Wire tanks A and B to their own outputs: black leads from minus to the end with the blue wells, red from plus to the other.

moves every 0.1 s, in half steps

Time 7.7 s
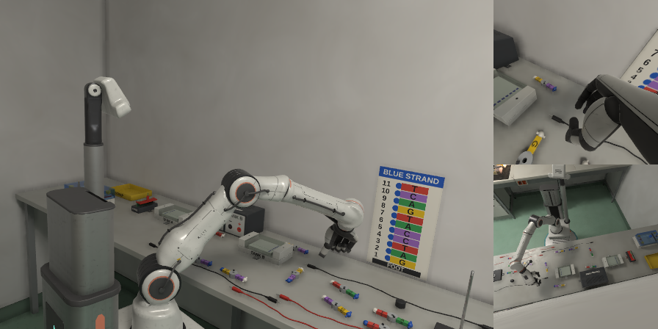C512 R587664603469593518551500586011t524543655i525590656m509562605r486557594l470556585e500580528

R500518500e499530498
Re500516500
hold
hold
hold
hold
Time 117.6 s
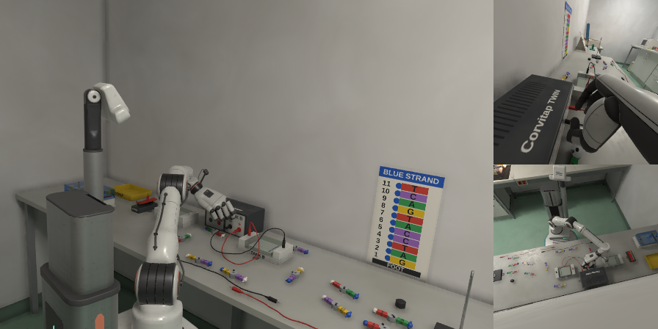C512 R487660678543587524572484432012t523543654i525590656m509563599r486558588l469557578e440599581

R478412449504496499500m500499507r500499507l501499506
R488418436m500500503r500500503l501499505
R505428425m500500502r500500502
R518438415l501500501
R524446410497506500500
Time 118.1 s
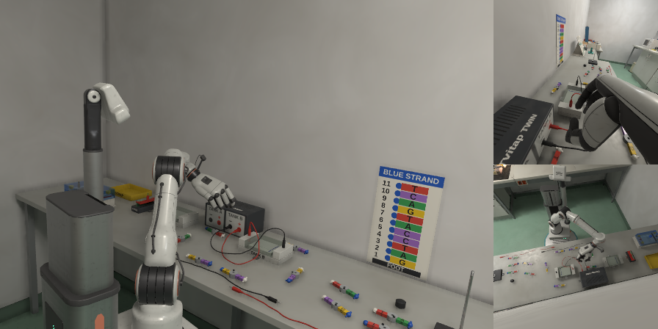C512 R487640659542587526573485433013t524543654i525591656m509562605r486557593l470555584e440579561

R530452408497508500500m500500501
R533454409497508500500
R534456407497508500500
R535462409498510501500
R541468407498512501500
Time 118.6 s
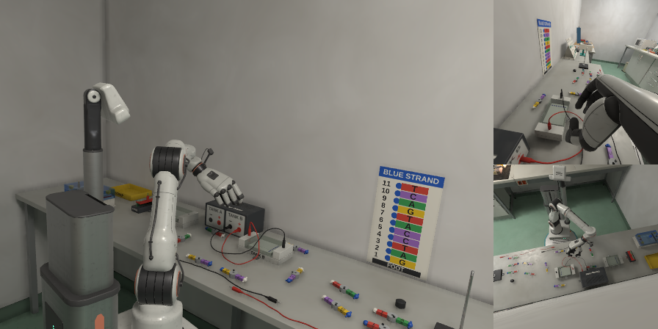C512 R496629634543587524568486428012t524543654i525591656m509562605r486557593l470555584e444567539

R544472407497512500500
R547478407499514498500
R550484408499516498500
R552490411497518500500
R557494410496520501500
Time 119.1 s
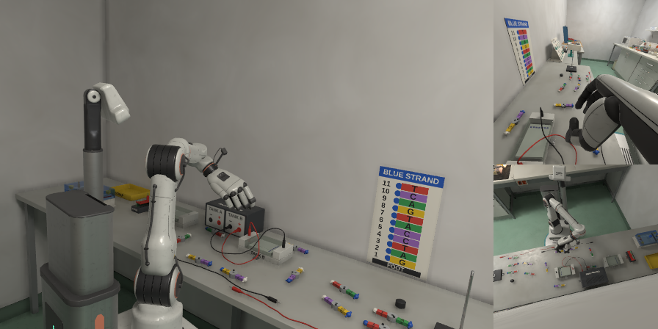C512 R509624609546587519559486420012t524543654i525591656m509562605r486557593l470555584e445563520

R559498410496522501500
R559502413494522499500
R559506416494524499500
R559508416494526499500
R562508414494526499500
